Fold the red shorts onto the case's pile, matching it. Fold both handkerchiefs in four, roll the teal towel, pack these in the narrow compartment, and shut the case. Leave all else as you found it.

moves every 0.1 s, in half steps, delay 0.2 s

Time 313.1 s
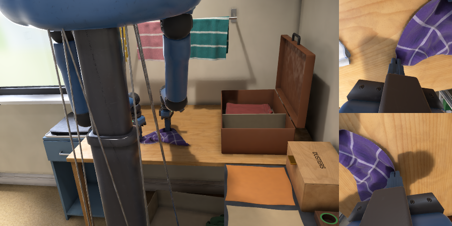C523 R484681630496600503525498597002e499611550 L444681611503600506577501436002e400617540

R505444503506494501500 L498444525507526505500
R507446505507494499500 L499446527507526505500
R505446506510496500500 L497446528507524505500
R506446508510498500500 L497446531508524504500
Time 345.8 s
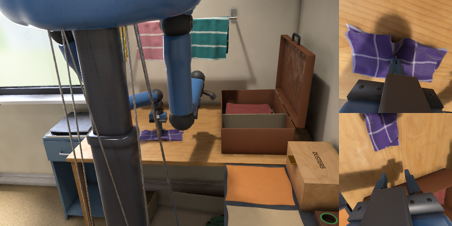C523 R522654609495595532516469594050e503617515 L471687622500600500599500486002e421610562

L500502500
hold
hold
L500502500
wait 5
L500502500499500498511
hold
hold
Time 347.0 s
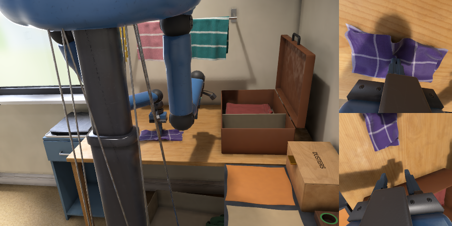C523 R522654609495595532516469594050e503617515 L471687622500600500599500486002e421610563

hold
L500500500500500500507
hold
L500502500
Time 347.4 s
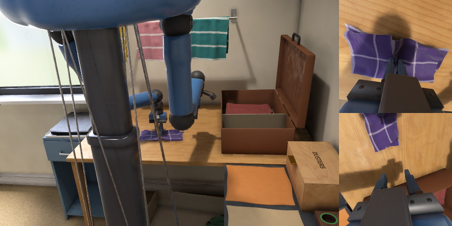C523 R522654609495595532516469594050e503617515 L471687622500600500599500486020e421610563

hold
L500500500500500500507
L500500500
hold
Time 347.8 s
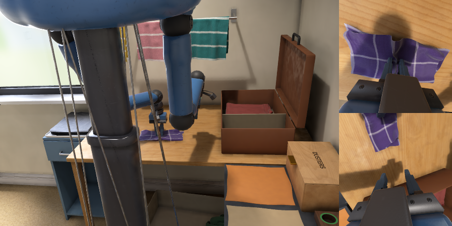C523 R522654609495595532516469594050e503617515 L471688622500600500599500486027e421610563

L500502500
L500502500500500500507
hold
hold
L500500500
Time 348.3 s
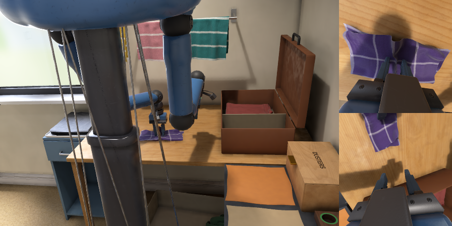C523 R522654609495595532516469594050e503617515 L471688622500600500599500486034e421610563

L500502500500500500507
hold
hold
hold
L500500500500500500507
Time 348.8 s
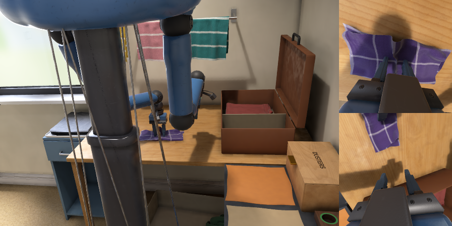C523 R522654609495595532516469594050e503617515 L471689622500600500599500486041e421610563

hold
hold
hold
L500502497500500500507
hold
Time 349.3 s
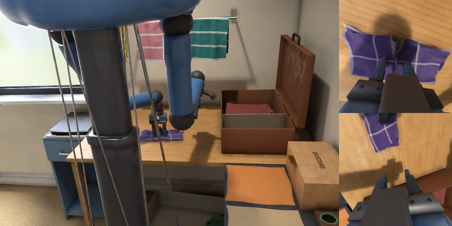C523 R522654609495595532516469594050e503617515 L471689622500600500599500486048e421610563

L500500500
hold
L500502500500500500507
hold
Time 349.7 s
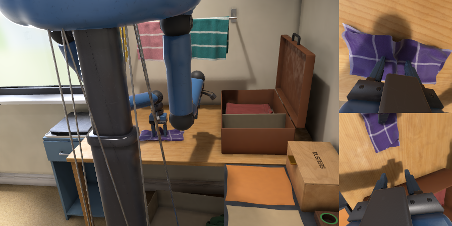C523 R522654609495595532516469594050e503617515 L471689622500600500599500486055e421610563

hold
hold
L499502498500500500506
hold
hold
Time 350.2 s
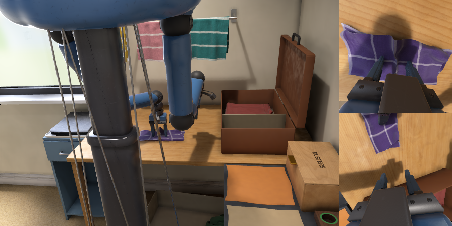C523 R522654609495595532516469594050e503617515 L471689622500600500599500486067e421610563

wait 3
L500504500500500500506
hold
L499502498
hold
L500502500500500500507
